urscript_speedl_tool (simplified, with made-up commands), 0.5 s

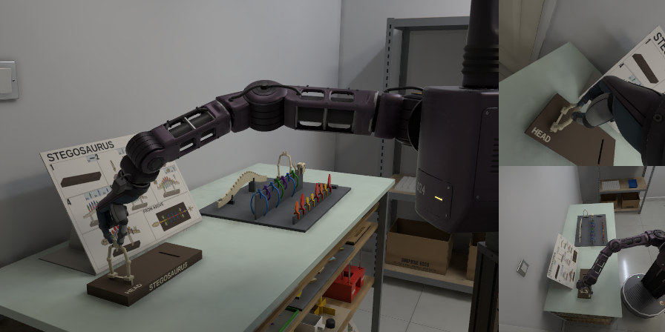R -271 358 910, 8 100 -4, -88 9 46, 5, tips 13 27 104, 13 51 105, 6 38 53, -8 35 47, -18 35 43. Base. Camera 474, 0 22 98, 100 0 0

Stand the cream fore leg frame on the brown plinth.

speedl(in_tool([0.000, -0.007, 0.011, 0.00, 0.00, 0.00]), a=5)
rq_move(255)
set_thumb([0.000, 0.000, 0.000])
set_index([0.000, 0.000, 0.000])
set_middle([0.000, 0.000, 0.000])
set_ring([0.000, 0.000, 0.000])
set_little([0.000, 0.000, 0.000])
set_base([0.000, 0.000, 0.000])
